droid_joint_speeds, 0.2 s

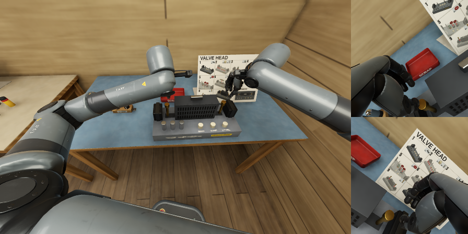R joints 62 65 -52 110 61 -70 45, 639 -163 1009, 1 -1 -100, 97 24 0, 24, tips 18 28 122, 25 68 124, 6 68 124, -13 40 66. L joints 54 54 -45 125 43 -102 79, 564 131 1013, 1 0 -100, -97 -25 -1, 23, tips 18 -28 122, 25 -67 124, 6 -68 123, -13 -40 66. Torso joints 605. Camera 127 14 1357, 65 12 -75, 19 -98 0

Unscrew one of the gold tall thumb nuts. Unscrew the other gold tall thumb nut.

[-0.01, 0.01, 0.01, 0.00, 0.01, 0.01, -0.01, 0.66, 0.000, 0.000, 0.000, -0.001, 0.009, 0.001, 0.000, 0.006, 0.003, 0.000, 0.000, 0.000, 0.01, -0.01, -0.01, -0.01, 0.00, -0.01, 0.00, 0.65, -0.004, 0.005, 0.001, -0.001, -0.009, 0.003, 0.000, -0.006, 0.001, 0.000, 0.005, 0.002, 0.000]
